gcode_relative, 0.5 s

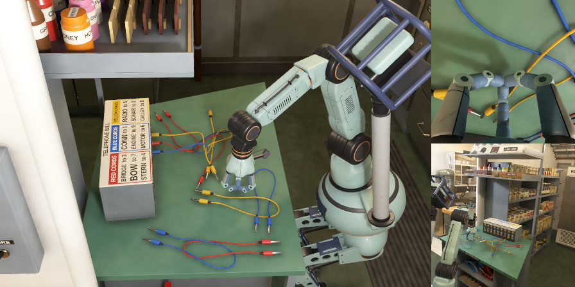R 397 220 13, 3 0 -100, 9 100 0, 0, tips 0 -6 134, 6 5 134, -8 4 133. Base. Camera 521 1277 1112, -4 -76 -65, -100 3 2

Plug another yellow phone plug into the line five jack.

G91 G1 X8.3 Y-6.5 Z20.9 A0.6 B-0.5 C0.7 S28.5
M100 (thumb) 0.0 -18.1 0.2
M100 (index) 15.4 8.8 -0.1
M100 (middle) -14.5 8.4 -0.2
